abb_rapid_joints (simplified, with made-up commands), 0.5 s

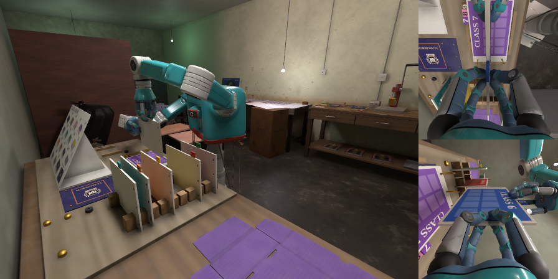R joints 62 4 -36 63 121 -62 -26, 443 171 174, -34 94 -2, 68 27 68, 4, tips 0 -7 122, 7 0 123, 0 10 123, -10 0 123. L joints 96 72 -65 109 -68 101 -53, 413 261 241, 0 0 -100, -41 -91 0, 12, tips 0 12 122, 13 0 123, 0 -13 123, -12 0 123. Torso joints 405. Base. Camera 452 1148 410, -32 -90 -30, -94 34 -1
T_ROB_R: MoveAbsJ [61.6,4.0,-36.2,63.3,120.9,-62.4,-25.7], v10, fine, tool0;
T_ROB_R: g_MoveTo 3.6;
T_ROB_R: Set_thumb [0.0,-7.0,122.5];
T_ROB_R: Set_index [7.5,0.0,122.7];
T_ROB_R: Set_middle [0.0,10.0,123.0];
T_ROB_R: Set_ring [-9.9,0.0,122.5];
T_ROB_L: MoveAbsJ [96.4,71.7,-64.9,108.6,-68.3,101.1,-53.3], v10, fine, tool0;
T_ROB_L: g_MoveTo 12.0;
T_ROB_L: Set_thumb [0.0,12.1,122.2];
T_ROB_L: Set_index [13.2,0.0,122.8];
T_ROB_L: Set_middle [0.0,-13.3,122.7];
T_ROB_L: Set_ring [-12.0,0.0,123.3];
Set_torso [404.5];
Set_base [0.0,0.0,0.0];

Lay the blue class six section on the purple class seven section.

T_ROB_R: MoveAbsJ [61.5,3.8,-36.0,63.2,121.1,-62.5,-26.0], v10, fine, tool0;
T_ROB_R: g_MoveTo 0.0;
T_ROB_R: Set_thumb [0.0,16.8,104.2];
T_ROB_R: Set_index [-24.7,0.0,93.4];
T_ROB_R: Set_middle [0.0,-23.9,94.0];
T_ROB_R: Set_ring [22.8,0.0,94.7];
T_ROB_L: g_MoveTo 24.7;
T_ROB_L: Set_thumb [0.0,19.1,122.2];
T_ROB_L: Set_index [19.4,0.0,123.0];
T_ROB_L: Set_middle [0.0,-19.5,123.0];
T_ROB_L: Set_ring [-19.0,0.0,123.3];
